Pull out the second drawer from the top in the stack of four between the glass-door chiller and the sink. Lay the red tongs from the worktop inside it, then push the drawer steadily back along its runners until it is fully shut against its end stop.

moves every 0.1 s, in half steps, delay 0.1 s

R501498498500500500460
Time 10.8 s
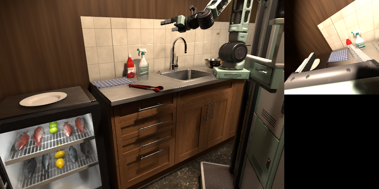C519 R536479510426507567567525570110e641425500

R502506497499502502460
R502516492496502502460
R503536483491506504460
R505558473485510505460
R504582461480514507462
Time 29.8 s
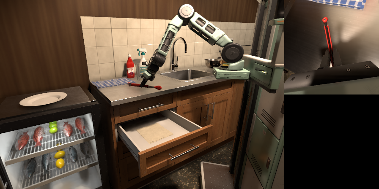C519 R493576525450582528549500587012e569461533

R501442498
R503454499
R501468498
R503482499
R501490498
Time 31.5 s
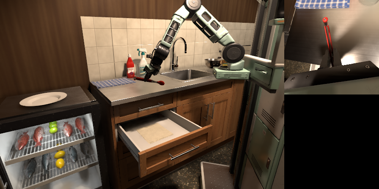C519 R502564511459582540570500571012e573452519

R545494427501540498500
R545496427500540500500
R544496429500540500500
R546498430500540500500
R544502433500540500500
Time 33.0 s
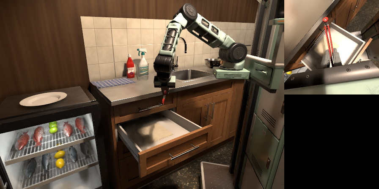C519 R530576466517581555596500471012e556472486

R518560478500540500500
R516566481500540500500e471562494
R514570485500540500500
R511574490499540502500
R508578491499540502500
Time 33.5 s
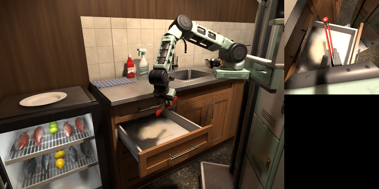C519 R534591462533582547582500443012e550484485

R506584494500540500500
R506582494500538500500
R505584496500538500500
R505588496499536502500e482576515
R504598498499526502500
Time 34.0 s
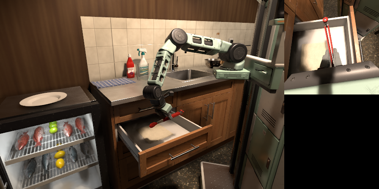C519 R535614460548581532556500417012e544505486

R504606498
R502606497499504502500
R501598498
R500582500
R502562501
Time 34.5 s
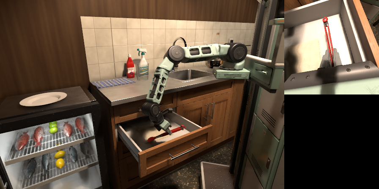C519 R535640460551582527548500412012e543528483

R500548500
R501536498
R501528498
R503520499500500500500
R502510501
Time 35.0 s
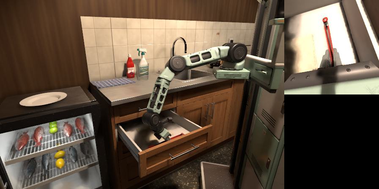C519 R535650460550582527548500412012e545537481

hold
R500498500
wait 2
R503498499500500500540
R503498499500500500540
R503498499500500500540
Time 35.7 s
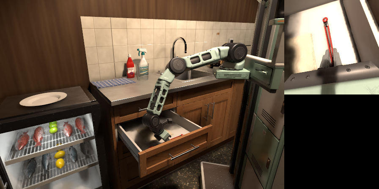C519 R535651460551582527548500412012e545537481

R500498500500500500530
hold
hold
R503494499
R503486499
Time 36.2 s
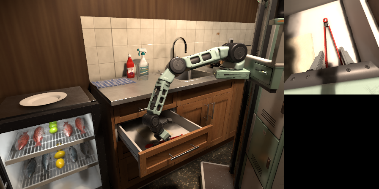C519 R535651460551582527548500412054e545537481

R501466498e492472509
R500446500e490452517
R500422500501500503500
R500406500503498506500
R500396496505496515500
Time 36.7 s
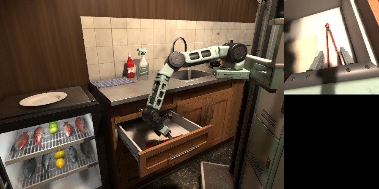C519 R535639460549582528548501412054e543522484

R503396490509494524500
R512406475512492530500
R523422453514492531500
R530448437512492530500e539432426
R536470426511492529500
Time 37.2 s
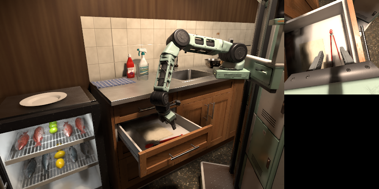C519 R537619455531588536551517416054e548499476

R536488431509494524500
R532496442506496517500
R524498459505498512500
R517498471502498508500
R509498484501498505500
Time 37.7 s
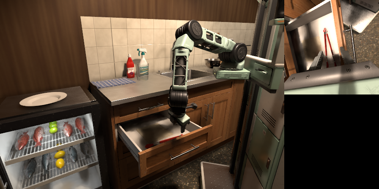C519 R545615440512589543550532420054e557492459

R503500495
hold
hold
hold
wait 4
R505500491501500503460
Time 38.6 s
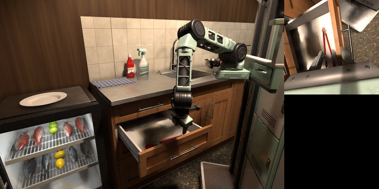C519 R546615438510589544550534420054e558492456

R512502479503498506460
R524504456506496513460
R535506437509494519460
R542516420510492527485
R541532418510492534500
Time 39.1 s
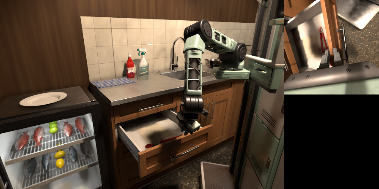C519 R551617426497587549548544424014e567494442

R534556430513490538500
R522578450514490536500e572592413
R511598474511492529500
R501604494507496523500
R497598505
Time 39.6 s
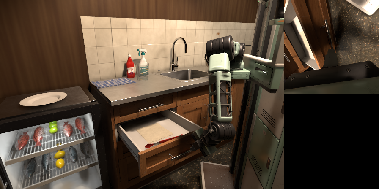C519 R556634415473578556539562432000e581511425

R491580516500498504500
R484554528
R480534537
R477514542500500500500
R474504548
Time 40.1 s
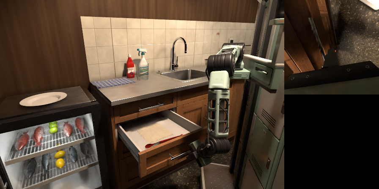C519 R552650422469577556537564433000e582528424

R470500554
R467498564e468484523
R459498578e462484529
R459498578
R460498576
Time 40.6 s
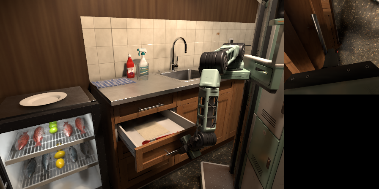C519 R544650437469577556537564433000e575524429

R459496578
R459496578
R459496578
R460496576
R460496576
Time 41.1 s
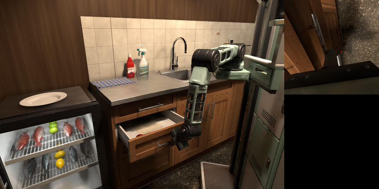C519 R534650455469577556537564432000e569522435

R460496576
R459496578
R459496578e470500536
R460496576
R460494576
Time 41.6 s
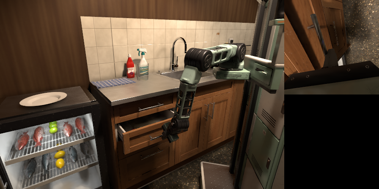C519 R524650473469577556537564432000e562522442

R460494576
R460494576
R461494574
R467494564
R473494554
